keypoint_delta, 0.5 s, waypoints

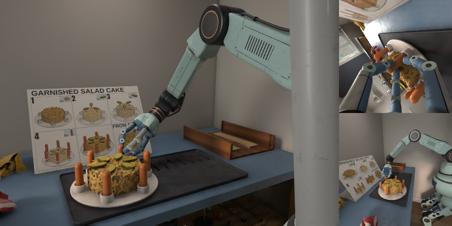R -146 272 789, -62 60 -51, 79 47 -40, 24, tips 0 -13 147, 24 14 147, -15 11 147. Base. Camera 352, 0 19 98, 100 -1 0

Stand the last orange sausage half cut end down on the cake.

R500504500512507495488493507t500501499i500500500m502498499 B500500500
